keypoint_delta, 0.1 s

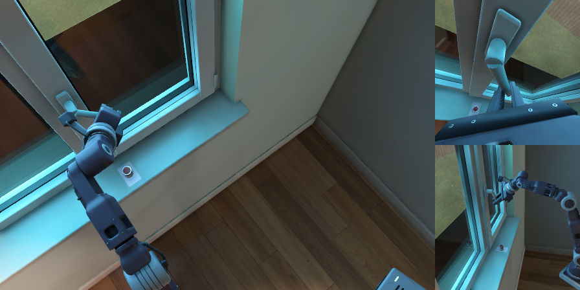R -284 845 444, -21 67 72, 48 -57 67, 17. Camera 1198, 0 92 39, 100 0 0

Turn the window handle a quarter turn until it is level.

R500493500540473537519484511
